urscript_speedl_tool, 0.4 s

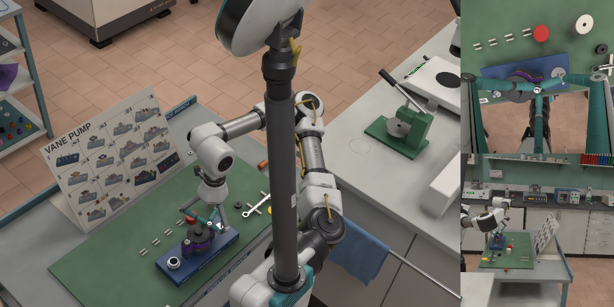R -5 1289 945, -6 100 -6, 100 6 8, 15, tips 0 -12 165, 13 5 167, -12 11 168. Camera 1375, 3 72 70, 100 -5 0

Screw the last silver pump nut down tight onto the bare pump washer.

speedl(in_tool([-0.001, -0.001, -0.018, 0.00, 0.00, 0.00]), a=5)
rq_move(232)
set_thumb([0.000, -0.002, 0.003])
set_index([0.000, 0.000, 0.000])
set_middle([0.000, 0.000, 0.000])
